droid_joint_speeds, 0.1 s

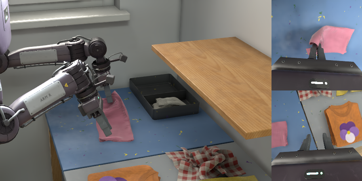R joints 7 30 -41 115 -41 -88 91, 420 -123 130, 43 -18 -88, -11 -98 15, 36. L joints -6 -4 -2 104 0 -87 2, 459 178 90, 19 -8 -98, 0 -100 8, 3. Torso joints 844. Base. Camera 299 -1371 845, 15 90 -42, 99 -16 1

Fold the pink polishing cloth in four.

[0.01, -0.01, 0.01, -0.02, 0.00, 0.00, -0.01, 0.67, 0.09, 0.23, -0.68, -0.03, 0.26, 0.00, 0.45, 1.00, 0.000, 0.000, 0.000, 0.00]
